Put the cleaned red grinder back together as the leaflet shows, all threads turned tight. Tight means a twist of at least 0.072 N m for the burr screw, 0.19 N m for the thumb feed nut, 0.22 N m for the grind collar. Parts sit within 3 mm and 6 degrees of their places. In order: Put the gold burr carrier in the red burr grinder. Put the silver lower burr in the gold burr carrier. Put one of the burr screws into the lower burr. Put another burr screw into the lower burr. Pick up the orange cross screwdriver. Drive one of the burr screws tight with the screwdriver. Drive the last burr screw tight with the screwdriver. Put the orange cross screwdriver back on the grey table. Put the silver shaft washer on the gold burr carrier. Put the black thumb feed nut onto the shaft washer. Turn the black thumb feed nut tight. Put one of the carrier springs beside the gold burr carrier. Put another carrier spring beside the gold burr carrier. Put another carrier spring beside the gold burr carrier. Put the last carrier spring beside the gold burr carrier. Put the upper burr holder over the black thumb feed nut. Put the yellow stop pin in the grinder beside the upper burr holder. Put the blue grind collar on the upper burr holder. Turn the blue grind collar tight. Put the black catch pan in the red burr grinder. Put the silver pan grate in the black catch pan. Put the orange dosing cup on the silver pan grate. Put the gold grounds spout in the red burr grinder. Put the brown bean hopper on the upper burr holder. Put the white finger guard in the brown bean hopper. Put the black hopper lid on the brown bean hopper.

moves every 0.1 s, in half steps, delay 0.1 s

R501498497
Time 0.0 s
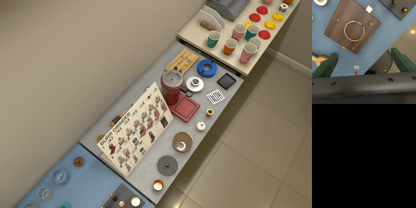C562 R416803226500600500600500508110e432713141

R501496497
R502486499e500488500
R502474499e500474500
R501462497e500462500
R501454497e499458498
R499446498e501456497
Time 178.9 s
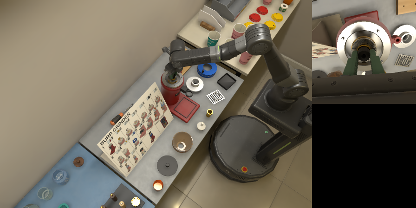C562 R534796452500600500583500555023e614695432

R501498502500620500500
R501498502500622500500
R503498501500622500500
R503498501500622500500
R504498503500612500511
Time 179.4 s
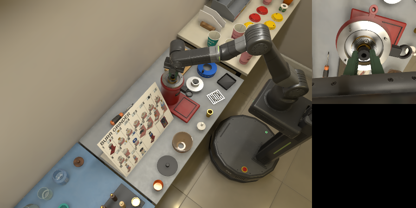C562 R533796452500600499580500440022e614696432

R504498503500570500500
R505498502500526500500
hold
R502498499501492502500
R502498499500450500500
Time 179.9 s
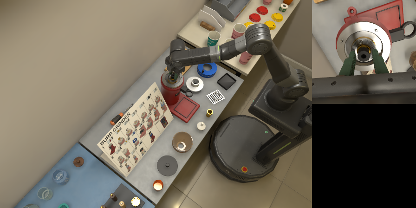C562 R533796452500600500567500426033e614696432

R504498498500406500500
R503498501500384500500
R503498501500380500500
R503498501500378500500
R504498500500378500500
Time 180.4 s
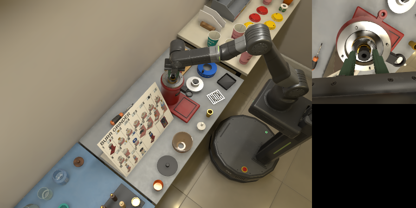C562 R533796452500600500599500517033e614696432

R504498500500380500500
R503498501500380500500
R504498503500378500500
R504498503500378500500
R503498501500380500500
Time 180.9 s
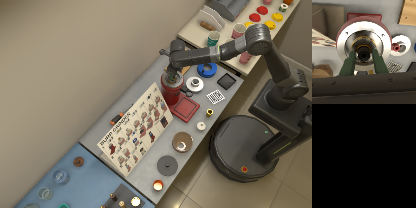C562 R534796452500600500528500596033e614696432

R503498501500380500500
R503498501500378500500
R503498501500378500500
R503498501501380502500
R503498501501380502500
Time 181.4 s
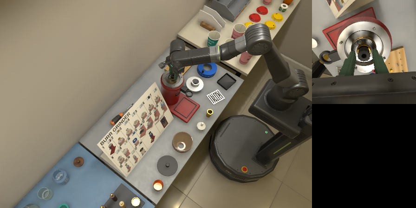C562 R534796452500600500419499558033e614695432

R502498499500380500500
R502498499500378500500
R501498502500378500500
R503496501500380500500
R502498499500380500500
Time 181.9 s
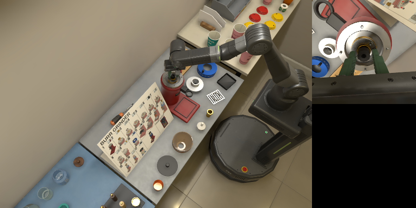C562 R533796452500600500412500453033e614696432

R502498499501388502467
R503498501501428502500
R503498501500472500500
hold
hold
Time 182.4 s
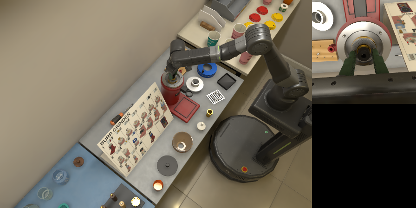C562 R533796452500600500440500420024e614696432

hold
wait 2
R504498500500546500500
R504498500500592500500
R504498500500610500500
R504498500500610500500
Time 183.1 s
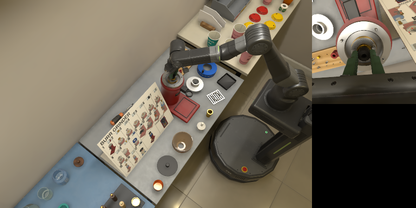C562 R533796453500600500408500461024e614696432

R504498500501610502500
R504498500501610502500
R504498498498610501500
R504498498498610501500
R504498498500610500500
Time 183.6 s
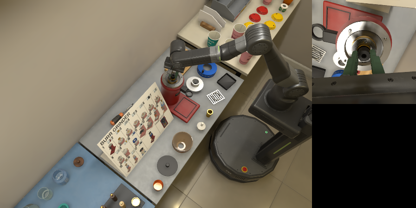C562 R533796452500600500413500550024e614695432

R502498499500612500500
R502498499498612501500
R502498499498610501500
R502498499500610500500
R502498499500610500500
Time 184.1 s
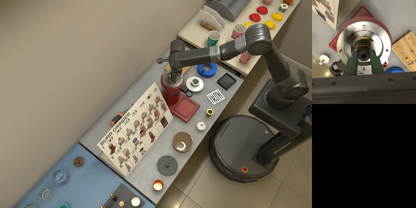C562 R534796452500600500497500600024e614696432

R502498499501610502500
R502498499501610502500
R502498499499612503500
R502498499498612501500
R502498499498610501500
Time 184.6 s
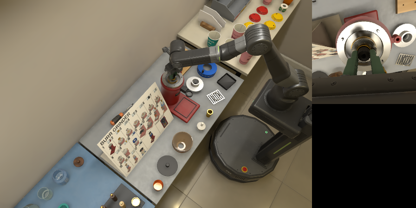C562 R533796452500600500589500545024e614696432

R502498499500606500500
R503498501500586500500
R503498501500564500500
R503498501501552502500
R503498501501550502500
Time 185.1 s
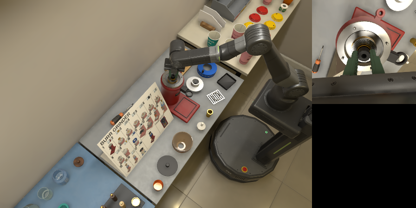C562 R533796452500600500597500474023e614696432

R502498499500550500500
R503498501500550500500
R503498501498550501500
R503498501498550501500
R503498501500552500500
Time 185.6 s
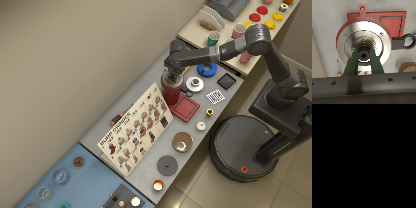C562 R533796452500600499575500434023e614696432

R503498501500550500500
R504498500500538500500
R504498500500526500500
R503498501500494500500
hold
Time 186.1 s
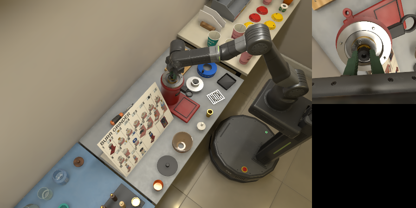C562 R533796452500600500556500417023e614696432

hold
hold
hold
R503498501500516500500
R503498501500534500500
R503498501500544500500
